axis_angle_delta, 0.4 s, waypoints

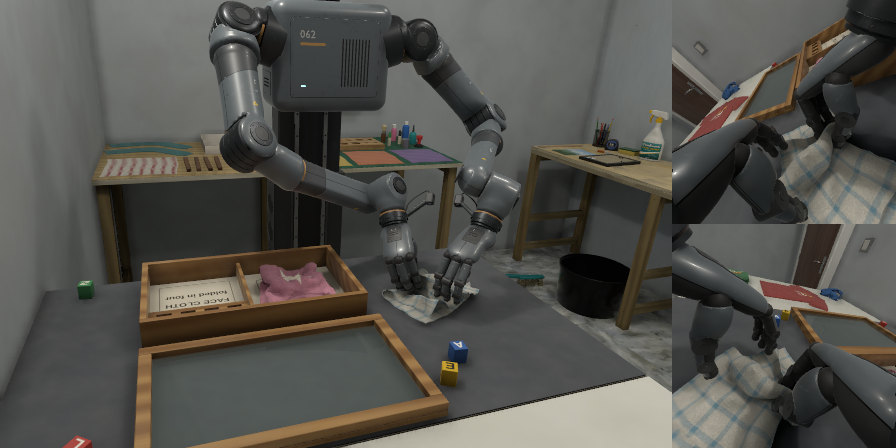R 399 114 30, 19 32 -93, 85 -53 -1, 0, tips 17 34 124, 24 51 125, 6 51 125, -13 48 121. L 461 170 48, -3 -5 -100, -51 86 -3, 74, tips 17 -1 123, 28 -91 125, 6 -92 125, -17 -92 121. Base. Camera 1278 -391 541, -88 31 -36, 32 95 4

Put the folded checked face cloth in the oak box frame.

right position: 0.0 0.0 0.0; thumb: 0.3 2.8 -1.1; index: -0.1 -1.8 -0.8; middle: 0.0 -1.0 -0.5; ring: 0.0 0.0 0.0
left position: 0.0 0.0 -2.9; rotation: -0.08 -1.00 0.00 0.5; gripper: 7.4; thumb: 0.0 0.0 0.0; index: 0.0 0.0 0.0; middle: 0.0 0.0 0.0; ring: 0.0 0.0 0.0
base: 0.0 0.0 0.0
